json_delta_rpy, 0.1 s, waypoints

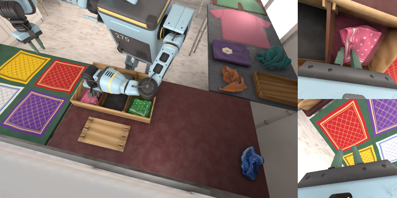R 398 -430 223, 1 1 -100, 100 -1 1, 29. L 418 -77 32, 3 -10 -99, 23 -97 11, 20. Base. Camera 721 375 793, -49 -16 -86, -44 90 9

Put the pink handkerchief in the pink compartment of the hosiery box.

{"right": {"position": {"x": 0.0, "y": 0.1, "z": 0.2}, "rotation": {"roll": 0.0, "pitch": -0.3, "yaw": -0.1}}, "left": {"position": {"x": -0.4, "y": 4.2, "z": 6.3}, "rotation": {"roll": -0.4, "pitch": 0.3, "yaw": 0.0}}, "base": {"forward": 0.0, "left": 0.4, "turn_left": 0.0}}
